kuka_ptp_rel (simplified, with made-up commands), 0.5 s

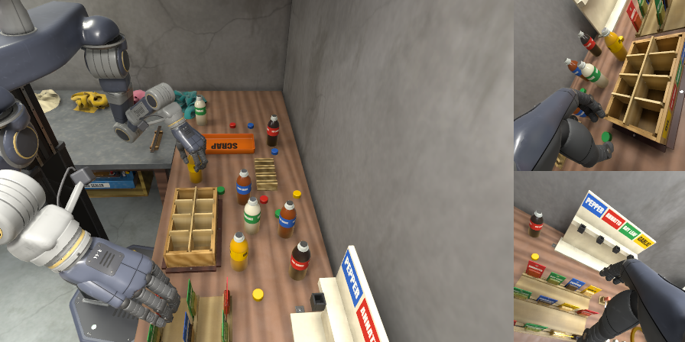R joints 82 70 -50 105 70 -96 8, 430 -411 350, 0 0 -100, 100 0 0, 96, tips 15 -12 123, 21 106 124, 4 106 125, -13 107 122, -28 104 102. L joints -76 -13 60 137 13 -93 -2, 336 125 170, 0 6 -100, -89 46 2, 40, tips 15 -20 124, 23 -75 125, 6 -76 125, -10 -40 65, -21 -39 59. Torso joints 645. Base. Camera 636 -624 834, -8 75 -66, 99 14 4

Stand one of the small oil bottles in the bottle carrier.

R: PTP_REL {A1 -0.05, A2 0.01, A3 -0.03, A4 -0.01, A5 -0.04, A6 0.01, A7 0.04}
L: PTP_REL {A1 5.05, A2 -9.69, A3 26.16, A4 -4.39, A5 39.84, A6 -5.45, A7 -31.42}
L: GRIP(41.8)
L: SET_thumb({thumb_x 0.0, thumb_y 3.3, thumb_z 0.2})
L: SET_index({index_x 0.0, index_y -1.4, index_z 0.0})
L: SET_middle({middle_x -0.1, middle_y -0.7, middle_z 1.0})
